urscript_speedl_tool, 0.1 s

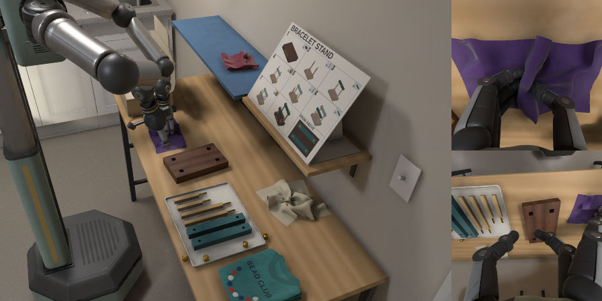R -189 907 1208, 24 97 10, -41 1 91, 26, tips 0 -23 145, 23 101 131, 0 21 147, -23 100 132. L -232 1096 1531, 1 100 0, -30 1 96, 4, tips 0 9 142, 23 -11 145, 0 -12 145, -23 -11 145. Base. Camera 1113, 2 61 79, 100 -3 0

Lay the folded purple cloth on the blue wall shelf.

speedl(in_tool([0.000, 0.000, 0.000, 0.00, 0.00, 0.00]), a=5) # right
rq_move(202) # right
set_thumb([0.000, 0.000, 0.000]) # right
set_index([0.000, 0.000, 0.000]) # right
set_middle([0.000, 0.000, 0.000]) # right
set_ring([0.000, 0.000, 0.000]) # right
speedl(in_tool([0.000, 0.000, 0.000, 0.00, 0.00, 0.00]), a=5) # left
rq_move(255) # left
set_thumb([0.000, 0.000, 0.000]) # left
set_index([0.000, 0.000, 0.000]) # left
set_middle([0.000, 0.000, 0.000]) # left
set_ring([0.000, 0.000, 0.000]) # left
set_base([0.000, 0.000, 0.00])
